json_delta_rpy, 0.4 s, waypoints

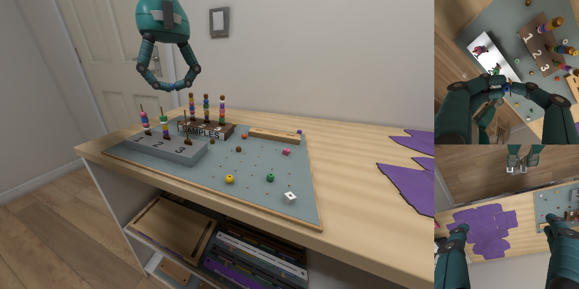R 370 -172 388, 0 0 -100, 0 100 0, 126, tips 0 -75 146, 12 74 147, -12 74 147. L 393 312 142, -4 2 -100, 87 -49 -4, 6, tips 0 14 129, 12 -9 131, -12 -10 131. Base. Head 34 29. Camera 178 51 191, 73 49 -48, 56 -83 0

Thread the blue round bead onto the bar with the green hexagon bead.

{"right": {"position": {"x": 0.3, "y": 0.2, "z": -0.1}, "index": {"index_x": 0.0, "index_y": -0.1, "index_z": 0.0}, "middle": {"middle_x": 0.0, "middle_y": -0.1, "middle_z": 0.0}}, "left": {"position": {"x": -28.4, "y": 10.6, "z": -4.6}, "rotation": {"roll": 0.1, "pitch": 0.6, "yaw": -4.3}, "grip": 0.03, "thumb": {"thumb_x": 0.0, "thumb_y": -1.0, "thumb_z": -0.3}, "index": {"index_x": 0.0, "index_y": 0.8, "index_z": -1.1}, "middle": {"middle_x": 0.0, "middle_y": 1.3, "middle_z": -0.5}}}
